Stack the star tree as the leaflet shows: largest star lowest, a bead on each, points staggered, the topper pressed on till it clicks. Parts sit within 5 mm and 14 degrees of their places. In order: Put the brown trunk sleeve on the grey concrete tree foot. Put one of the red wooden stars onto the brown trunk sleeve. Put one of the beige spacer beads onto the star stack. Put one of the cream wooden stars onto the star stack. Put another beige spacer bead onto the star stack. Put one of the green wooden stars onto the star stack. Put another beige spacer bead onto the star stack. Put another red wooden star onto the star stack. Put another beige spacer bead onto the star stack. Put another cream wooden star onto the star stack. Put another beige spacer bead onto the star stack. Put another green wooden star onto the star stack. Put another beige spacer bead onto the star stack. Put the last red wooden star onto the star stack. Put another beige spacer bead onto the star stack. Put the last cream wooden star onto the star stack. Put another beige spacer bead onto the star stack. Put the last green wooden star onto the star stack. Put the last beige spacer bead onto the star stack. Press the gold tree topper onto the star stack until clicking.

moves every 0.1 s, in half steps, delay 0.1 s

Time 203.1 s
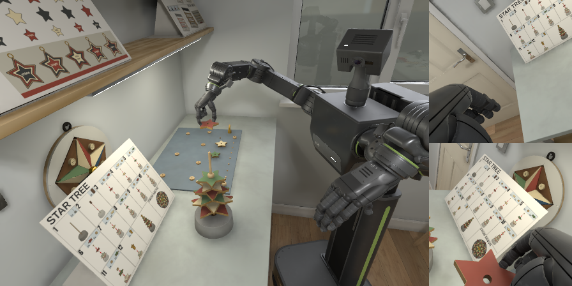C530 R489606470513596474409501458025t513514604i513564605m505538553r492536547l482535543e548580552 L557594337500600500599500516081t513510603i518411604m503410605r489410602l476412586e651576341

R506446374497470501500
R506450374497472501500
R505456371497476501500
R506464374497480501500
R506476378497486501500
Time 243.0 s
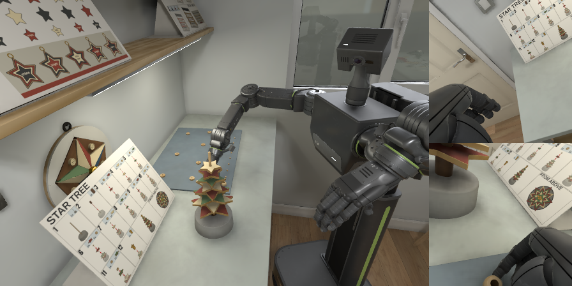C530 R493675465521594471419500441008t513524604i514552605m506537559r491534553l482533548e541610551 L558594337500600500599500516081t513510603i518411604m503410605r489410602l476412586e651575341

R502492501r500500498l501500498
R502480501t501512497m500500497r500500498l500500498
R500460500i502488496r500500498l500500498
R501440498m500500498r500500498l500500498
R500418491e502460501
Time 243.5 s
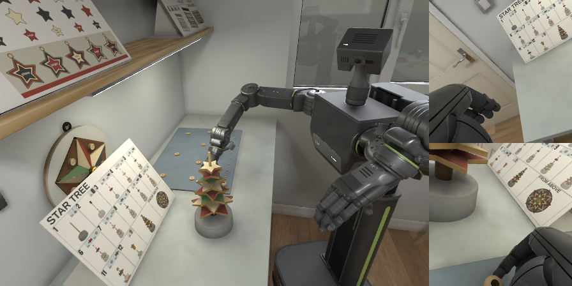C530 R493672465521593471419500441008t512524604i513553605m506537556r491534551l482533546e542609552 L557594337500600500599500516081t513510603i518411604m503410605r489410602l476412586e651575341

R503400481m500500498r500501498l500501499e497456494
R502388467e492450485
R502382454e487446473
R502380442e482444461
R502380437m500501499r500501499l500501499e482444454
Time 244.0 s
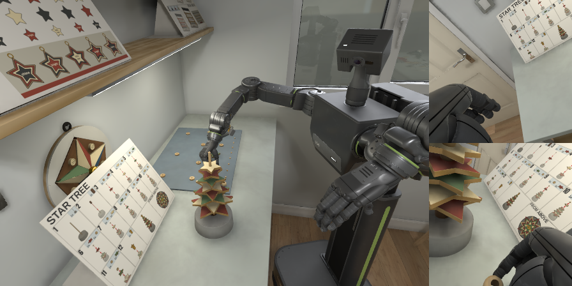C530 R493651460521594471419500442008t512524604i513553605m506537554r492534548l482534544e541600550 L558594337500600500599500516081t513510603i518411604m503410605r489410602l476412586e651576341

R503380436498502499500e481444447
R503380436
R503380436
R503380436
R503380436499502502500
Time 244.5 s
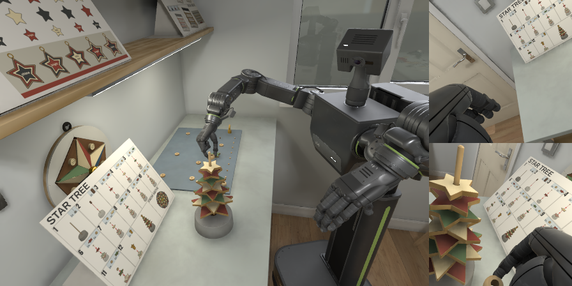C530 R493624445521593471418501442009t512524604i513553605m506538553r492535547l482535543e537586537 L558594337500600500599500516081t513510603i518411604m503410605r489410602l476412586e651576341

R502380433
R502386433
R503392431e501446417
R504406434
R503424436
